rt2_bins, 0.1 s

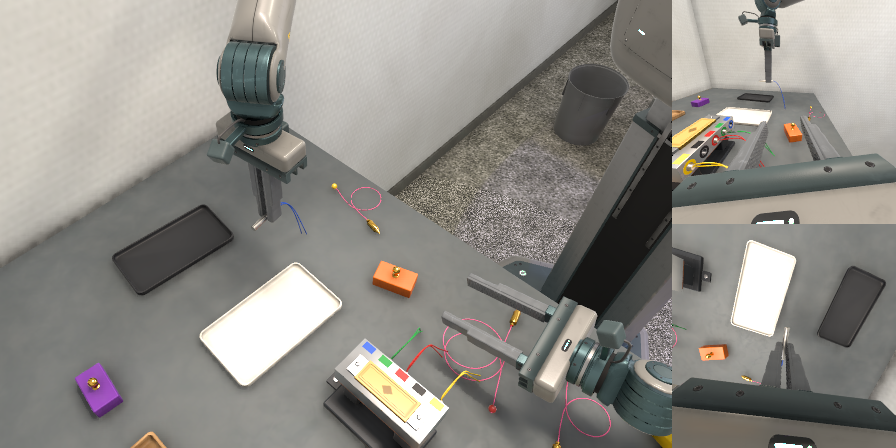R 668 -202 144, 1 0 -100, 45 -89 0, 8. L 475 69 116, 39 -90 -17, -89 -42 18, 61. Base. Camera 830 351 797, -29 -57 -77, -89 45 0

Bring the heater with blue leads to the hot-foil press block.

0 122 141 139 128 128 126 255 128 128 128 128 128 128 134 128 128 128
